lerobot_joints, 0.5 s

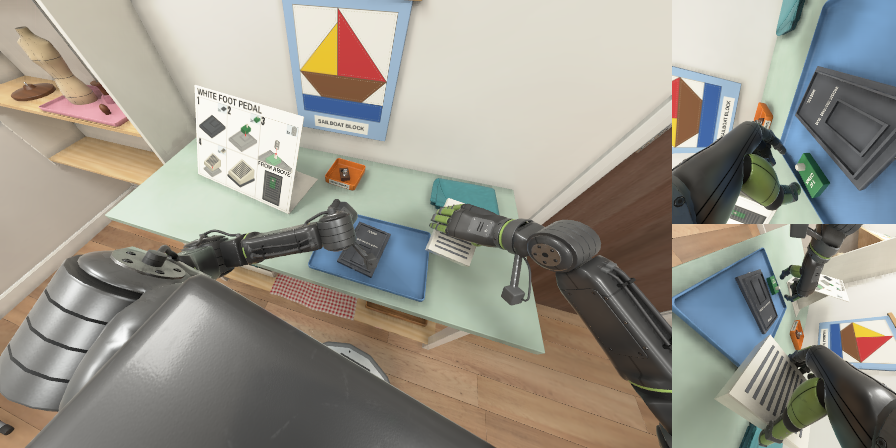R joints 43 40 -49 112 57 -58 -48, 505 -88 123, 59 -1 -81, -1 100 -1, 96, tips 15 -10 123, 21 104 125, 4 99 126, -13 99 123, -27 92 108. L joints 23 35 -49 127 -4 -103 30, 414 213 56, 6 49 -87, -99 14 1, 29, tips 15 -16 124, 15 -77 125, 6 -43 74, -10 -41 66, -22 -39 60. Torso joints 430. Base. Head 28 54. Camera 87 34 590, 52 27 -81, 46 -89 0
{"right_j1.pos": 43.3, "right_j2.pos": 40.0, "right_j3.pos": -49.1, "right_j4.pos": 112.0, "right_j5.pos": 57.4, "right_j6.pos": -58.0, "right_j7.pos": -48.4, "right_grip.pos": 100, "right_thumb_x.pos": 14.8, "right_thumb_y.pos": -10.5, "right_thumb_z.pos": 123.5, "right_index_x.pos": 20.7, "right_index_y.pos": 104.3, "right_index_z.pos": 124.5, "right_middle_x.pos": 3.8, "right_middle_y.pos": 99.0, "right_middle_z.pos": 126.4, "right_ring_x.pos": -12.6, "right_ring_y.pos": 98.8, "right_ring_z.pos": 122.5, "right_little_x.pos": -26.9, "right_little_y.pos": 92.3, "right_little_z.pos": 108.0, "left_j1.pos": 23.5, "left_j2.pos": 34.5, "left_j3.pos": -48.6, "left_j4.pos": 126.6, "left_j5.pos": -4.0, "left_j6.pos": -103.1, "left_j7.pos": 30.1, "left_grip.pos": 31, "left_thumb_x.pos": 14.9, "left_thumb_y.pos": -15.9, "left_thumb_z.pos": 124.0, "left_index_x.pos": 15.2, "left_index_y.pos": -77.0, "left_index_z.pos": 125.4, "left_middle_x.pos": 6.4, "left_middle_y.pos": -43.5, "left_middle_z.pos": 74.5, "left_ring_x.pos": -9.9, "left_ring_y.pos": -40.5, "left_ring_z.pos": 65.7, "left_little_x.pos": -21.6, "left_little_y.pos": -39.0, "left_little_z.pos": 59.6, "t1.pos": 430.2, "forward.pos": 0.0, "left.pos": 0.0, "turn_left.pos": 0.0, "pan.pos": 27.6, "tilt.pos": 54.1}

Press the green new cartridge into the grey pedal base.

{"right_j1.pos": 43.3, "right_j2.pos": 40.0, "right_j3.pos": -49.1, "right_j4.pos": 112.1, "right_j5.pos": 57.4, "right_j6.pos": -58.0, "right_j7.pos": -48.4, "right_grip.pos": 86, "right_thumb_x.pos": 13.0, "right_thumb_y.pos": 30.0, "right_thumb_z.pos": 126.6, "right_index_x.pos": 20.8, "right_index_y.pos": 86.5, "right_index_z.pos": 127.9, "right_middle_x.pos": 4.7, "right_middle_y.pos": 77.0, "right_middle_z.pos": 125.1, "right_ring_x.pos": -11.9, "right_ring_y.pos": 89.2, "right_ring_z.pos": 123.6, "right_little_x.pos": -27.3, "right_little_y.pos": 93.7, "right_little_z.pos": 107.2, "left_j1.pos": 22.5, "left_j2.pos": 34.2, "left_j3.pos": -49.7, "left_j4.pos": 125.4, "left_j5.pos": -6.1, "left_j6.pos": -102.5, "left_j7.pos": 31.2, "left_grip.pos": 23, "left_thumb_x.pos": 14.9, "left_thumb_y.pos": -20.9, "left_thumb_z.pos": 124.0, "left_index_x.pos": 15.2, "left_index_y.pos": -72.0, "left_index_z.pos": 125.4, "left_middle_x.pos": 6.4, "left_middle_y.pos": -44.0, "left_middle_z.pos": 74.2, "left_ring_x.pos": -9.9, "left_ring_y.pos": -40.6, "left_ring_z.pos": 65.6, "left_little_x.pos": -20.9, "left_little_y.pos": -38.9, "left_little_z.pos": 58.7, "t1.pos": 430.3, "forward.pos": 0.0, "left.pos": 0.1, "turn_left.pos": 0.0, "pan.pos": 27.5, "tilt.pos": 54.0}
